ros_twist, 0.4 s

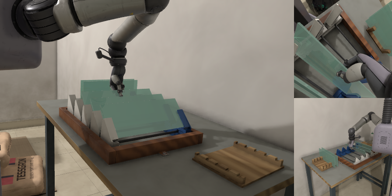R 346 -192 910, -28 -64 -72, 38 61 -69, 0, tips 12 32 103, 20 42 105, 5 44 104, -8 36 47. Base. Camera -372 -753 1113, 83 51 -22, 54 -84 7

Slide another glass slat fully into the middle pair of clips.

twist: {linear: {x: -0.003, y: -0.010, z: -0.009}, angular: {x: 0.00, y: 0.00, z: 0.00}}
gripper: {position: 0.000}
thumb: {thumb_x: 0.000, thumb_y: 0.000, thumb_z: 0.000}
index: {index_x: 0.000, index_y: 0.000, index_z: 0.000}
middle: {middle_x: 0.000, middle_y: 0.000, middle_z: 0.000}
ring: {ring_x: 0.000, ring_y: 0.000, ring_z: 0.000}
cmd_vel: {linear: {x: 0.000, y: 0.000}, angular: {z: 0.000}}
